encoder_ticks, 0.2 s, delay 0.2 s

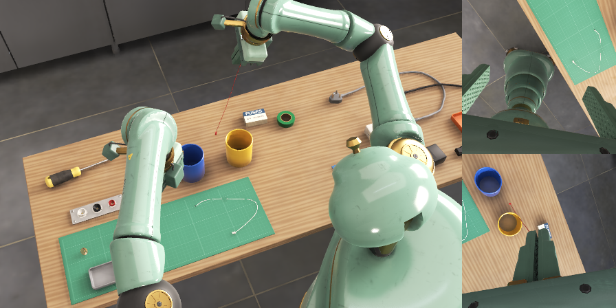R joints 112 66 -75 104 130 -132 46, 484 -394 409, 41 -15 -90, 52 -77 37, 2. L joints 123 8 -94 74 158 -120 108, 467 3 389, 0 0 -100, 0 -100 0, 110. Torso joints 375. Camera 114 426 1267, 25 -53 -81, -91 -41 -1
3327,2796,1200,3236,3532,547,2575,2,3448,2136,979,2889,3843,678,3278,110,375

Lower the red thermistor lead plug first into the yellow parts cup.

3325,2797,1201,3233,3529,548,2570,0,3448,2136,979,2889,3843,678,3278,110,375
